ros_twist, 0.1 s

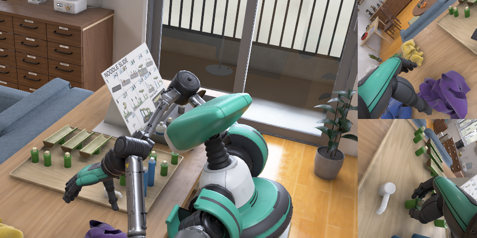R 471 -43 47, -8 -25 -97, 95 -32 1, 22, tips 15 24 125, 24 61 126, 6 60 125, -10 40 66, -22 39 60. L 398 289 206, 0 0 -100, -100 0 0, 96, tips 15 12 123, 21 -106 124, 4 -106 125, -13 -107 122, -28 -104 102. Base. Camera -65 1146 975, 25 -84 -47, -94 -33 9

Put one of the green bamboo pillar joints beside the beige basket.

right_twist: {linear: {x: -0.004, y: -0.032, z: 0.220}, angular: {x: 0.00, y: 0.01, z: 0.09}}
right_gripper: {position: 0.006}
right_thumb: {thumb_x: 0.000, thumb_y: 0.000, thumb_z: 0.000}
right_index: {index_x: 0.000, index_y: 0.000, index_z: 0.000}
right_middle: {middle_x: 0.000, middle_y: 0.000, middle_z: 0.000}
right_ring: {ring_x: 0.000, ring_y: 0.000, ring_z: 0.000}
right_little: {little_x: 0.000, little_y: 0.000, little_z: 0.000}
left_twist: {linear: {x: 0.000, y: 0.000, z: 0.000}, angular: {x: 0.00, y: 0.00, z: 0.00}}
left_gripper: {position: 0.096}
left_thumb: {thumb_x: 0.000, thumb_y: 0.000, thumb_z: 0.000}
left_index: {index_x: 0.000, index_y: 0.000, index_z: 0.000}
left_middle: {middle_x: 0.000, middle_y: 0.000, middle_z: 0.000}
left_ring: {ring_x: 0.000, ring_y: 0.000, ring_z: 0.000}
left_little: {little_x: 0.000, little_y: 0.000, little_z: 0.000}
cmd_vel: {linear: {x: 0.000, y: 0.000}, angular: {z: 0.00}}
